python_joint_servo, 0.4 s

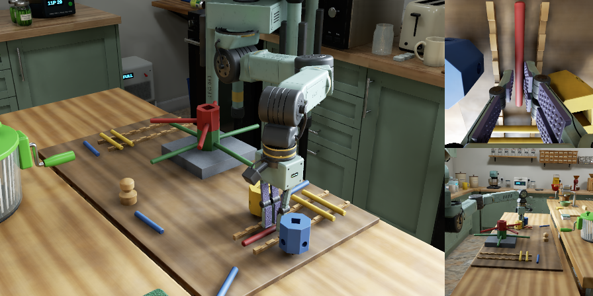R joints -58 99 88 60 83 97 26, 801 305 38, 0 0 -100, -48 -88 0, 15. Torso joints 602. Base. Camera 1666 547 621, -84 -35 -43, -38 92 -1
arm.servo_j([-1.016, 1.729, 1.528, 1.044, 1.452, 1.687, 0.462])
arm.gripper.move(0.015)
torso.move(0.602)
base.move(0.000, 0.000, 0.000)

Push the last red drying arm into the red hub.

arm.servo_j([-1.018, 1.720, 1.533, 1.048, 1.456, 1.679, 0.462])
